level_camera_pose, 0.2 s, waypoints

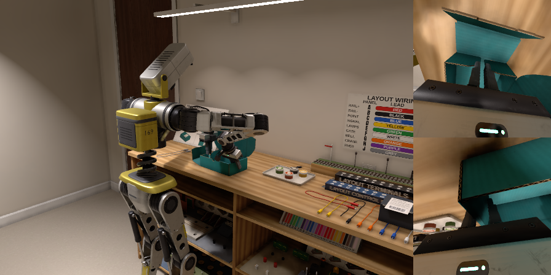R 163 608 1639, 36 86 36, -70 -1 72, 24. L 9 578 1798, 0 100 -1, 72 1 69, 10. Base. Camera 647, 0 26 97, 100 1 0
R541652660536586536430499572024 L502644699500600499572501569010 B500500500

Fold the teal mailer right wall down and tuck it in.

R542652659537586535431500572018 L502647699499600499572501570013
